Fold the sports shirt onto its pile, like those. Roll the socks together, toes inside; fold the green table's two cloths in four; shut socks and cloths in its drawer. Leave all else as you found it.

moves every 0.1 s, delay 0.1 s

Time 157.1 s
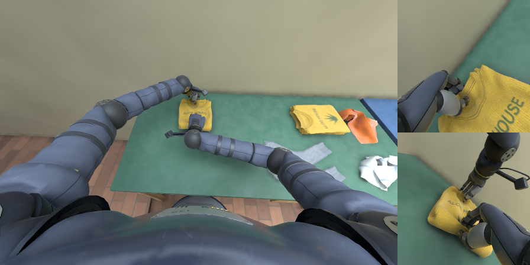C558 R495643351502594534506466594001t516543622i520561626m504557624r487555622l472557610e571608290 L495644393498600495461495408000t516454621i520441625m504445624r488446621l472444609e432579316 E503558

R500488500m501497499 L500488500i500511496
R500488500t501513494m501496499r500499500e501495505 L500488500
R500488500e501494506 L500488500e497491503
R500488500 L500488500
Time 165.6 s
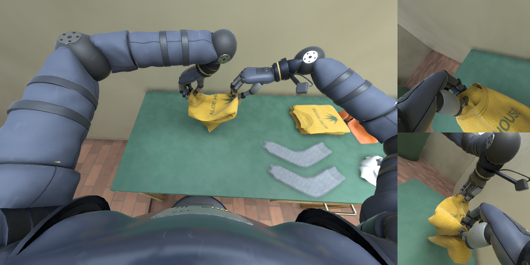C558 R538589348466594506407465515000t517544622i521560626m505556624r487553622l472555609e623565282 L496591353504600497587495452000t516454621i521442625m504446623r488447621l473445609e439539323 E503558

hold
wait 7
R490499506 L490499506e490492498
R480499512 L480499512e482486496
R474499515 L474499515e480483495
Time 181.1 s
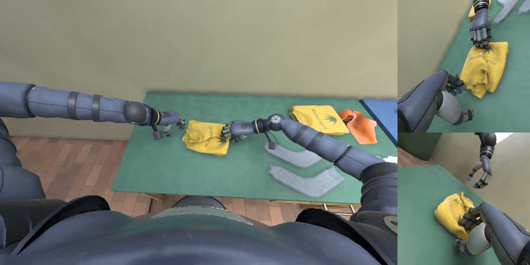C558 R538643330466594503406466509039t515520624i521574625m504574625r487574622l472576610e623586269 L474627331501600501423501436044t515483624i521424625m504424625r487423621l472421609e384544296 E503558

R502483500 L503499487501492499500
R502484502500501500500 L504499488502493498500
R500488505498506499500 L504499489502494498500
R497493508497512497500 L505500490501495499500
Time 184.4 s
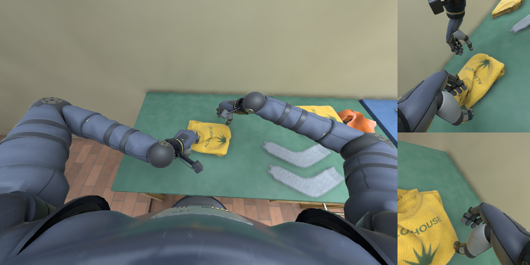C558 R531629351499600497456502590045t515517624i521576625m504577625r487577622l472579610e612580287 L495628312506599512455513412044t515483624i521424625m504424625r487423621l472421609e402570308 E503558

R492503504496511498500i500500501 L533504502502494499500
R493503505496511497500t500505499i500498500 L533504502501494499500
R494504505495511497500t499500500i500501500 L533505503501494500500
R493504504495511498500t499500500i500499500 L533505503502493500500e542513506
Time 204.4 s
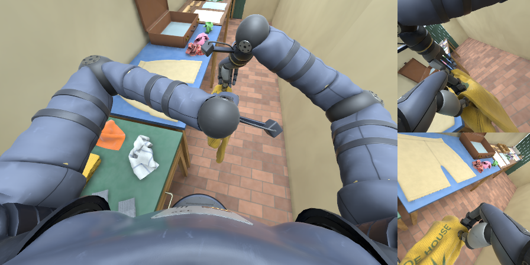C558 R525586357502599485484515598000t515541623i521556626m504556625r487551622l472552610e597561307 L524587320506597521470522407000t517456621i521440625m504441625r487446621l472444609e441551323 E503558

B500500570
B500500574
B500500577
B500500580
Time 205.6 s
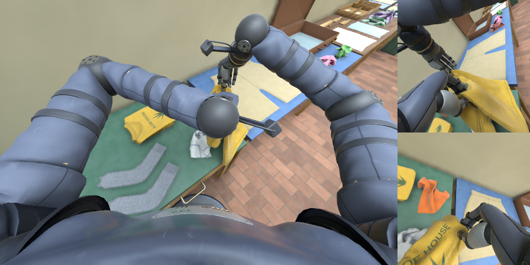C558 R525586357502599485484516598000t516541623i522556626m504555625r487550622l472551610e596561307 L524587320506597521470522407000t517456621i521440625m504441625r487446621l472444609e441551323 E503558

B500500583
B500500581
B500500578
B500500575
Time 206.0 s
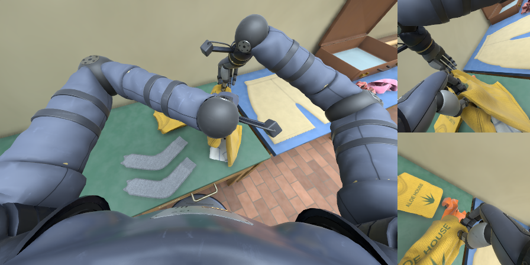C558 R525586357502599485485516598000t516541623i522556626m504555625r487550622l472551610e596561307 L524587320506597521470522407000t516456621i521440625m504441625r487446621l472444609e441551323 E503558

B500500571
B500500567
B500500562
R501499500 B500500557
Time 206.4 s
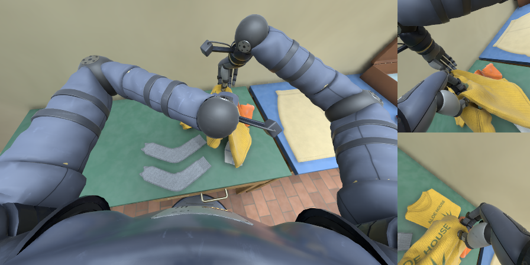C558 R525586357502599485485516598000t516541623i522556626m504555625r487550622l472551610e596561307 L524587320506597521470522407000t516456621i521440625m504441625r487446621l472444609e441551323 E503558

B500500552
L501500499 B500500547
R501500499 B500500541
B500500535
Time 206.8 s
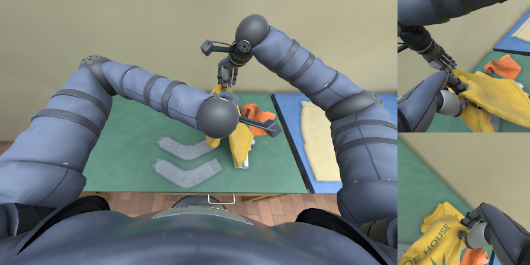C558 R525586357502599485485516598000t516541623i522556626m504555625r487550622l472551610e596561307 L524587320506597521470522407000t516456621i521440625m504441625r487446621l472444609e441551323 E503558

B500500529
B500500522
L501500500 B500500515
R501500500 B500500509
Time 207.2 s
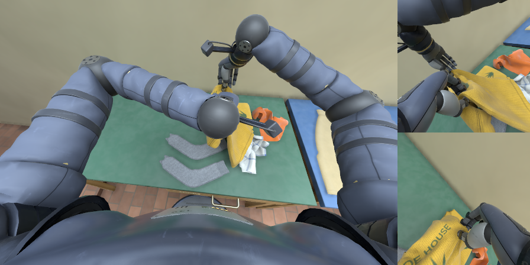C558 R525586357502599485485516598000t516541623i522556626m504555625r487550622l472551610e597561307 L524587320506597521470522407000t516456621i521440625m504441625r487446621l472444609e441551323 E503558

hold
hold
hold
hold
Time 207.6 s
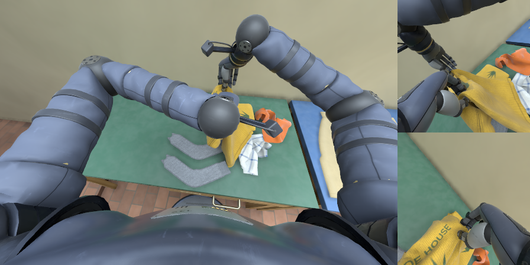C558 R525586357502599485485515598000t516541623i522556626m504555625r487550622l472551610e597561307 L524587320506597521470522407000t516456621i521440625m504441625r487446621l472444609e441551323 E503558

hold
hold
hold
hold
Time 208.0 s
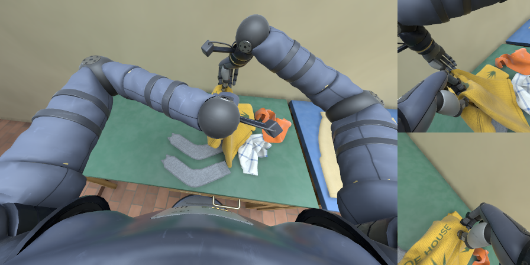C558 R525586357502599485485515598000t516541623i522556626m504555625r487550622l472551610e597561307 L524587320506597521470522407000t516456621i521440625m504441625r487446621l472444609e441551323 E503558

hold
hold
hold
R499500500
hold
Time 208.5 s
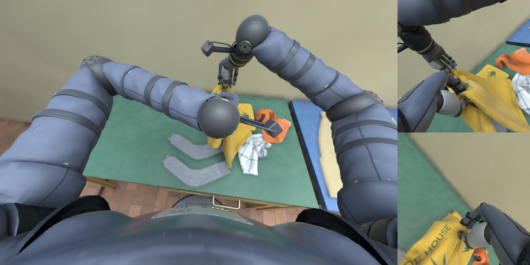C558 R525586357502599485485515598000t516541623i522556626m504555625r487550622l472551610e597561307 L524587320506597521470522407000t516456621i521440625m504441625r487446621l472444609e441551323 E503558

hold
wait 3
R500492501 L500493501e498488501
R500485502 L500485502e497473500
R500481503 L500481503e497468499
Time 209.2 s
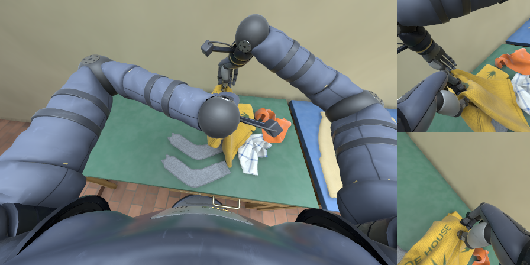C558 R525586357502599485485516598000t516541623i522556626m504555625r487550622l472551610e596561307 L524586320506597521470522407000t516456621i521440625m504441625r487446621l472444609e441549323 E503558

R500482503 L500482503e496470498
R501482503 L500482503e496478498
R501483503 L500482502
R500482504 L501481503
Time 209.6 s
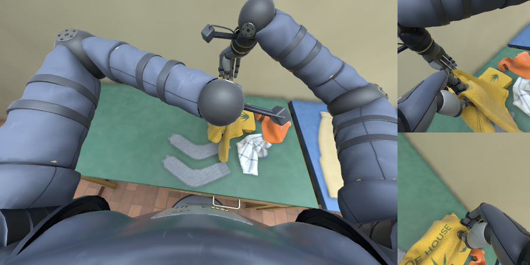C558 R525578358502599485485516598000t516541623i522556626m504555625r487550622l472551610e595557308 L524578322506597521470522407000t516456621i521440625m504441625r487446621l472444609e440537323 E503558

R499482504 L500482504
R498484508 L498484508
R497485512 L495486512
R495486514 L494486514
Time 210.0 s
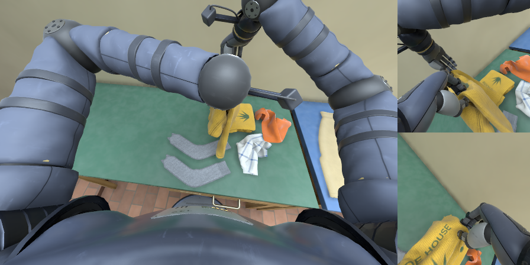C558 R525571361502599485484516598000t516541623i522556626m504555625r487550622l472551610e593553310 L524571324506597521470522407000t516456621i521440625m504441625r487446621l472444609e439533322 E503558

R494486515 L494486514
R495486514 L495486514
R496486514 L496486514
R496486514 L495486514
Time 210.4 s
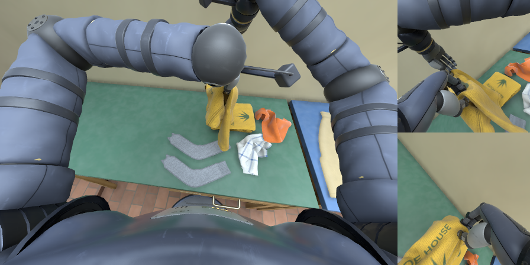C558 R523565367502599484485516598000t516541623i522556626m504555625r487550622l472551610e588548312 L522565330506598521470522407000t516456621i521440625m504441625r487446621l472444609e434532321 E503558

R495487514 L495486514
R495486514 L495486514e491492497
R495486514 L494486514
R495486514 L494486514
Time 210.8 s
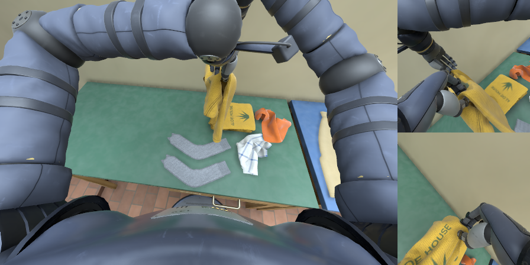C558 R521559373502599484484516598000t516541623i522556626m504555625r487550622l472551610e582544314 L520559336506598521470522407000t516456621i521440625m504441625r487446621l472444609e431530320 E503558

R496488513 L496487513
R498492508501500500500 L497492508
R499497503 L499497503
hold
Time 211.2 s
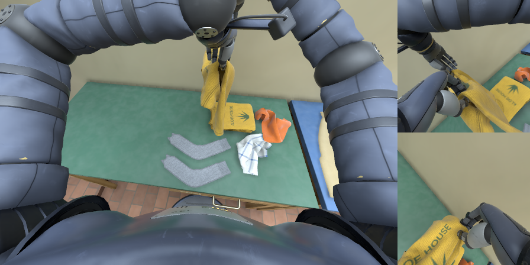C558 R519554378502599485484516598000t516541623i522556626m504555625r487550622l472551610e577539315 L518554341506598521470522407000t516456621i521440625m504441625r487446621l472444609e428528319 E503558

hold
hold
hold
hold
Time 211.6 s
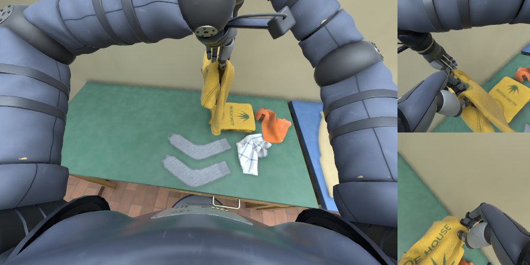C558 R519554378502599485484515598000t516541623i522556626m504555625r487550622l472551610e576539315 L518554341506598521470522407000t516456621i521440625m504441625r487446621l472444609e428528319 E503558

hold
hold
hold
hold
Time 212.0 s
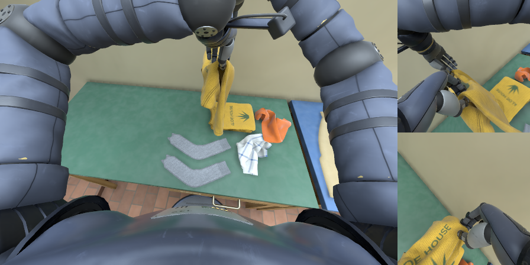C558 R519554378502599485484515598000t516541623i522556626m504555625r487550622l472551610e577539315 L518554341506598521470522407000t516456621i521440625m504441625r487446621l472444609e428528319 E503558

hold
hold
hold
hold
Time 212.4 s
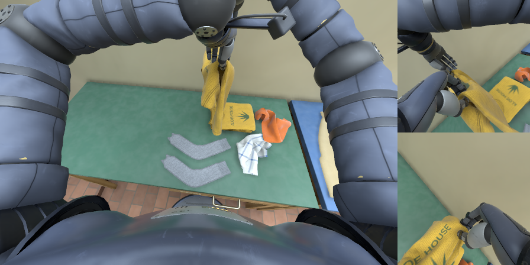C558 R519554378502599485484515598000t516541623i522556626m504555625r487550622l472551610e577539315 L518554341506598521470522407000t516456621i521440625m504441625r487446621l472444609e428528319 E503558

hold
hold
hold
hold
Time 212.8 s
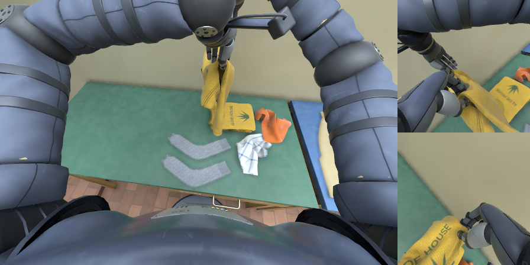C558 R519554378502599485484515598000t516541623i522556626m504555625r487550622l472551610e577539315 L518554341506598521470522407000t516456621i521440625m504441625r487446621l472444609e428528319 E503558

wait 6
R501499499 B500500501
B500500503
B500500508
R499500500 B500500515
B500500523
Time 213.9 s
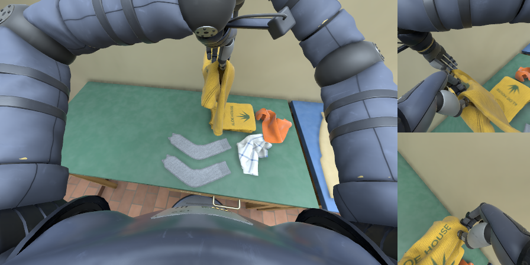C558 R519554378502599485484515598000t516541623i522556626m504555625r487550622l472551610e577539315 L518554341506598521470522407000t516456621i521440625m504441625r487446621l472444609e428528319 E503558

B500500530
R498500500 B500500537
B500500544
B500500550
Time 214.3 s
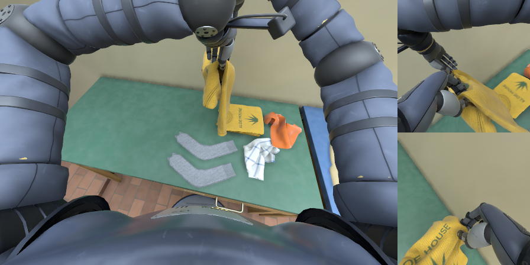C558 R519554378502599485484515598000t516541623i522556626m504555625r487550622l472551610e577539315 L518554341506598521470522407000t516456621i521440625m504441625r487446621l472444609e428528319 E503558

R499499500 B500500555
B500500561
L498499499 B500500566
B500500571
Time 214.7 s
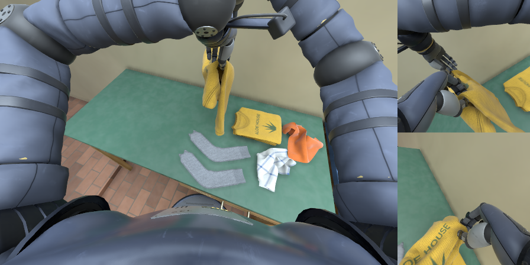C558 R519554378502599485484515598000t516541623i522556626m504555625r487550622l472551610e576539315 L518554341506598521470522407000t516456621i521440625m504441625r487446621l472444609e428528319 E503558

R499500499 B500500574
B500500578
R499500500 B500500580
R499499500 B500500583
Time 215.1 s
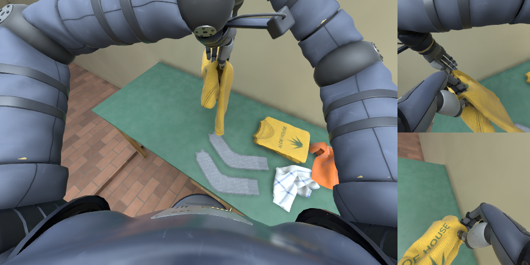C558 R519554378502599485484515598000t517541623i522556626m504555625r487550622l472551610e576539315 L518554341506598521470522407000t516456621i521440625m504441625r487446621l472444609e428528319 E503558

B500500585
B500500586
B500500586
L500500499 B500500585
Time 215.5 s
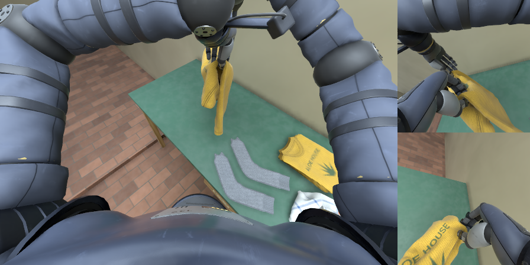C558 R519554378502599485484515598000t517542623i522556626m504555625r487550622l472551610e576539315 L518554341506598521470522407000t515456621i521441625m504441625r487446621l472444609e428528319 E503558

B500500585
B500500583
Lm500505498 B500500581
B500500578
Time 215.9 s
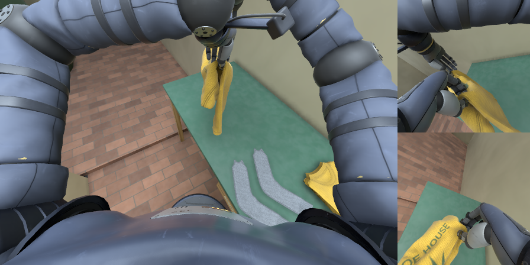C558 R519554378502599485484515598000t517542623i522557626m504555625r487550622l472551610e576539315 L518554341506598521470522407000t515456621i521441625m504441625r487446621l472444609e428528319 E503558

B500500575
B500500571
B500500566
R501500499 B500500561
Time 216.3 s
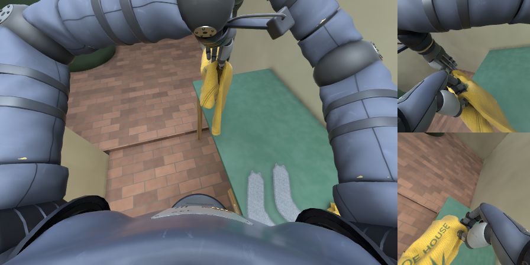C558 R519554378502599485484515598000t517542623i522557626m504555625r487550622l472551610e576539315 L518554341506598521470522407000t515456621i521441625m504441625r487446622l472444609e428528319 E503558

B500500555
B500500550
B500500544
R501499500 B500500537
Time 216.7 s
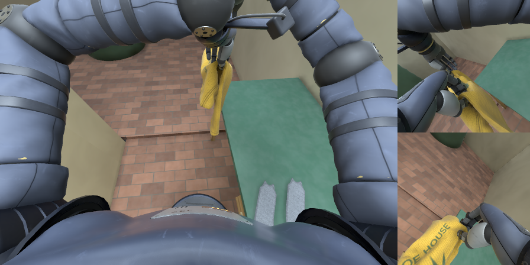C558 R519554378502599485484515598000t517542623i522557626m504555625r487550622l472551610e576539315 L518554341506598521470522407000t515456621i521441625m504441625r487446621l472444609e428528319 E503558

R502499500 L501500500 B500500530
L502500500 B500500523
B500500515
R502500499 L502499499 B500500508
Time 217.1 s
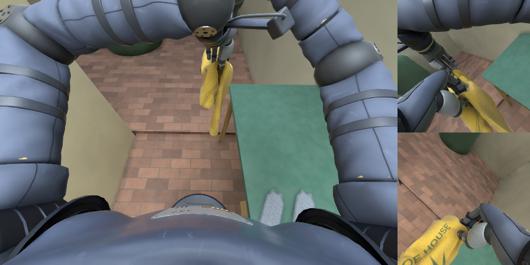C558 R519554378502599485484515598000t517542623i522557626m504555625r487550622l472551610e577539315 L518554341506597521470522407000t515456621i521441625m504441625r487446622l472444609e428528319 E503558

B502500502
B509500500
R500500501 B518500499
R500502504499500500500 B528500500
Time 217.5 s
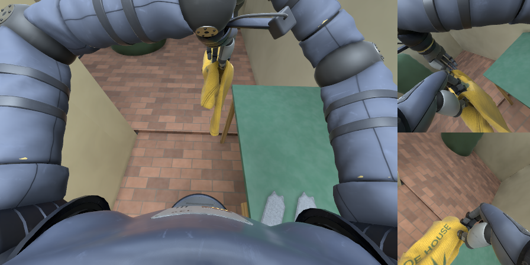C558 R519554378502599485484515598000t517542623i522557626m504555625r487550622l472551610e577540316 L518554341506597522470522407000t515456621i521441625m504441625r487446621l472444609e428528320 E503558

B537500500
B545500500
B552500500
R500500500 B558500500
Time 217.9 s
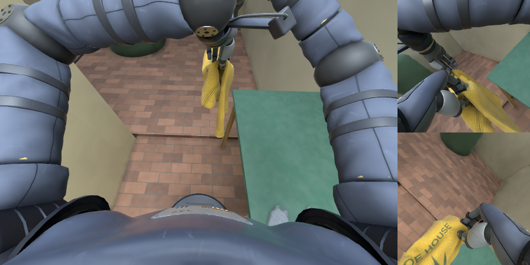C558 R519554378502599485485516598000t517542623i522557626m504555625r487550622l472551610e577539315 L518554341506597521470522407000t515456621i521441625m504441625r487446622l472444609e428528319 E503558

B562500500
B565500500
B567500500
B567500500
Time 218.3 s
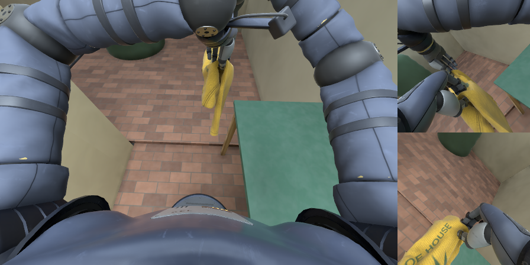C558 R519554378502599485484516598000t517542623i522557626m504555625r487550622l472551610e576539315 L518554341506597521470522407000t515456621i521441625m504441625r487446621l472444609e428528319 E503558

B566500500
B563500500
B558500500
B552500501
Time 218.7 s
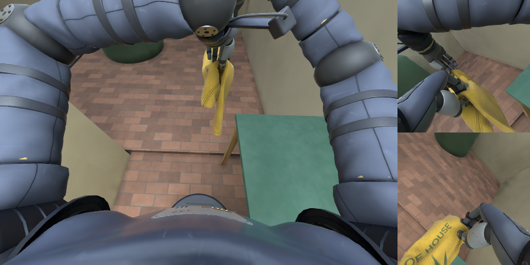C558 R519554378502599484485516598000t517542623i522557626m504555625r487550622l472551610e576539315 L518554341506598521470522407000t515456621i521441625m504441625r487446622l472444609e428528319 E503558

B545500501
B538500500
B529500500
L500499497 B519500500
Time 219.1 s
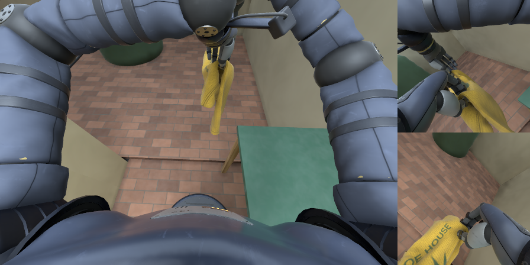C558 R519554378502599484485516597000t517542623i522557626m504555625r487550622l472551610e576539314 L518554341506598521470522407000t515456621i521441625m504441625r487446621l472444609e428528318 E503558

B509500500
B503500497
B500500492
B499500484
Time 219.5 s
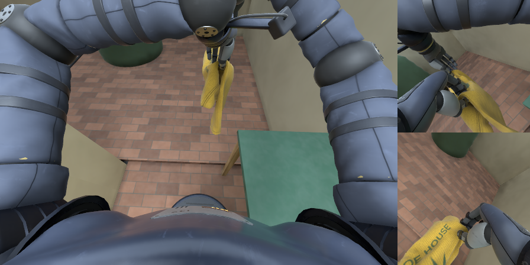C558 R519554378502599484484516598000t517542623i522557626m504555625r487550622l472551610e576539315 L518554341506598521470522407000t515456621i521441625m504441625r487446621l472444609e428528319 E503558

R501500501 B499500477
R502500501 B500500469
R502500500 L502500500 B500500462
B500500455
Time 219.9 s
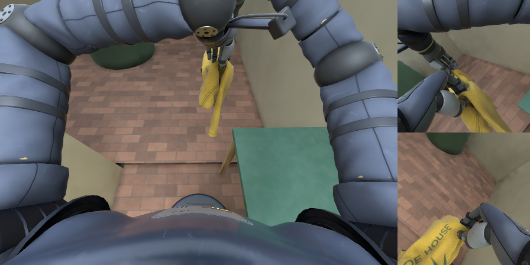C558 R519554378502599484485516598000t517542623i522557626m504555625r487550622l472551610e577539315 L518554341506598521470522407000t515456621i521441625m504441625r487446621l472444609e428528319 E503558

B500500449
R501499499 B500500444
B500500438
R501500500 B500500433
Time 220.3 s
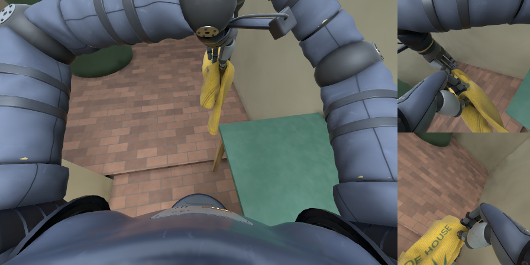C558 R520554378502599485485516598000t517542623i522557626m504555625r487550622l472551610e577539315 L518554341506598521470522407000t515456621i521441625m504441625r487446621l472444609e429528319 E503558

L501499499 B500500428
B500500425
R501499499 B500500421
R501499499 B500500419
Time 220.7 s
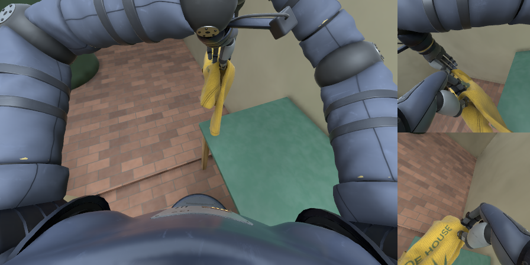C558 R520554378502599484485516598000t517542623i522557626m504555625r487550622l472551610e577539315 L518554341506598521470522407000t515456621i521441625m504441625r487446621l472444609e429528319 E503558

B500500416
B500500415
L501500499 B500500414
B500500414
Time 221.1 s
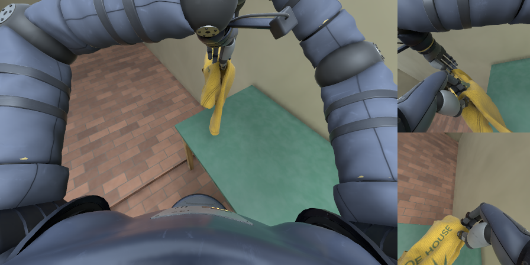C558 R520554378502599484485516598000t516542623i522557626m504555625r487550622l472551610e577539315 L518554341506598521470522407000t515456621i521441625m504441625r487446621l472444609e429528319 E503558

B500500415
B500500416
B500500418
B500500420
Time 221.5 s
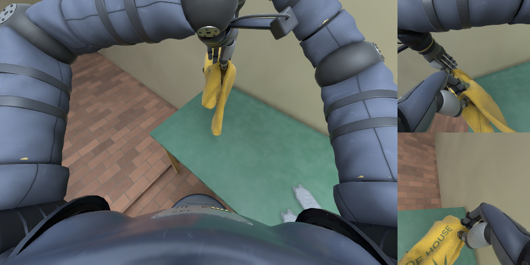C558 R520554378502599484484516598000t516542623i522556626m504555625r487550622l472551610e577539315 L519554341506598521470522407000t516456621i521441625m504441625r487446621l472444609e429528319 E503558

B500500424
L499499499 B500500428
B500500432
B500500437
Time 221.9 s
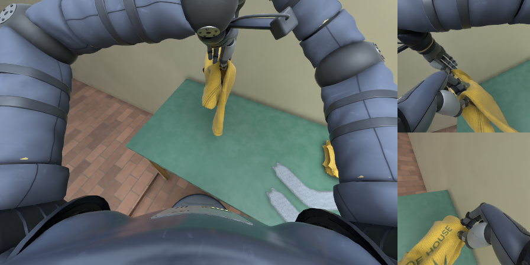C558 R520554378502599484484516598000t516542623i522556626m504555625r487550622l472551610e577539315 L519554341506598521470522407000t516456621i521441625m504441625r487446621l472444609e429528319 E503558

B500500443
R499500500 B500500449
L499500500 B500500455
B500500462
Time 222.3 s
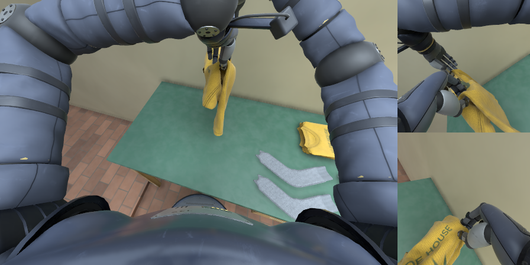C558 R520554378502599484484516598000t516542623i522556626m504555625r487550622l472551610e577540315 L518554341506598521470522407000t516456621i521441625m504441625r487446621l472444609e429528319 E503558

R498499500 B500500469
B500500476
L498500499 B500500483
R498500500 B500500490
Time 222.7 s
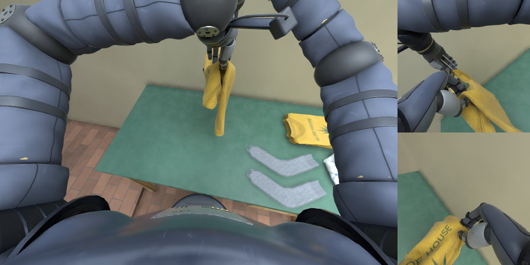C558 R519554378502599484484516598000t516542623i522556626m504555625r487550622l472551610e576539315 L518554341506598521470522407000t516456621i521441625m504441625r487446621l472444609e429528319 E503558

L498499500
R499500500 L499499500
hold
hold
